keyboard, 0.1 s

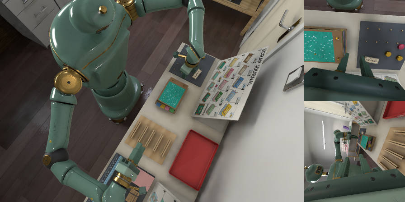R -49 698 24, 46 21 86, 24 90 -35, 30. L 191 826 430, 0 100 0, 64 1 77, 34. Base. Camera 920, 0 95 31, 100 0 0

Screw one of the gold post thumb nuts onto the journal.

L> d14 f7 w19 q7
